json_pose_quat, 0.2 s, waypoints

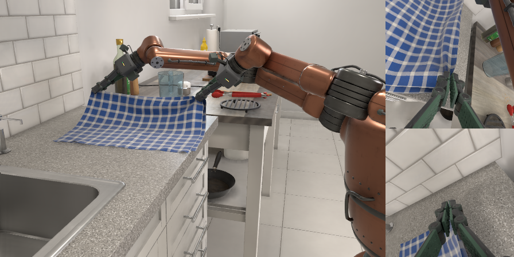R 739 -867 268, 70 -43 -57, -67 -68 -30, 2. L 448 -586 267, 29 -72 -64, -63 -64 44, 3. Camera 1080 489 555, -46 -83 -31, -87 49 0
{"right": {"position": [0.739, -0.867, 0.268], "rotation": [0.041, 0.791, -0.400, 0.460], "gripper": 0.002}, "left": {"position": [0.448, -0.586, 0.267], "rotation": [0.333, 0.867, -0.261, 0.265], "gripper": 0.003}}

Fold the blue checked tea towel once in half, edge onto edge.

{"right": {"position": [0.711, -0.898, 0.216], "rotation": [0.016, 0.803, -0.408, 0.434], "gripper": 0.006}, "left": {"position": [0.420, -0.614, 0.213], "rotation": [0.359, 0.864, -0.251, 0.249], "gripper": 0.005}}
